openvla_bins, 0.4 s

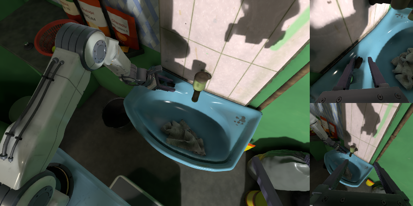R 231 108 321, 6 -56 82, 99 -9 -13, 80. L 78 -84 856, 75 14 64, 19 89 -42, 40. Camera 1619, -6 -43 -90

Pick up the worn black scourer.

128 128 128 128 128 128 255 126 121 121 128 128 128 127
